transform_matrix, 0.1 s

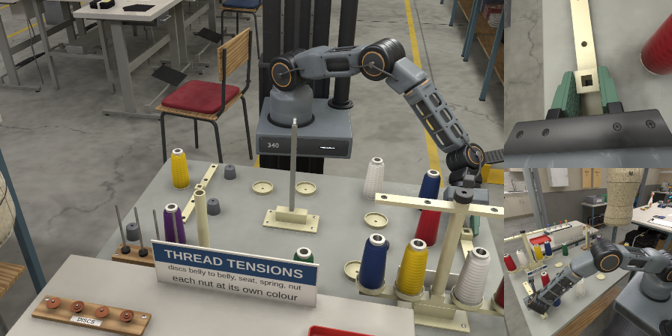R 533 454 806, 79 -6 -62, -7 -100 0, 28. Camera 1496 58 1566, -84 -11 -53, -12 99 -2
matrix: 0.614 -0.073 0.786 0.533 -0.048 -0.997 -0.055 0.454 0.788 -0.004 -0.616 0.806; gripper: 0.028

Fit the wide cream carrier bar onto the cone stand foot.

matrix: 0.614 -0.072 0.786 0.533 -0.047 -0.997 -0.055 0.454 0.788 -0.004 -0.616 0.806; gripper: 0.018
